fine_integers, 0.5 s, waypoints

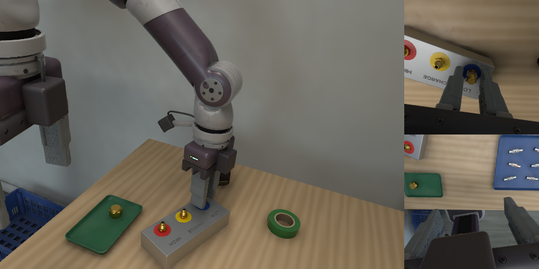R 427 -155 224, 0 0 -100, 0 -100 0, 94. L 595 72 60, -1 -1 -100, 41 91 -1, 26. Camera 629 -383 434, -10 88 -47, 98 16 10
42680,-15541,22447,31415,2,-35,9400,59482,7215,5974,-6648,-30667,154,2637

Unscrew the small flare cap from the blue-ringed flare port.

42675,-15542,22448,31413,1,-19,9400,59460,7193,5992,-22891,-21573,66,2637
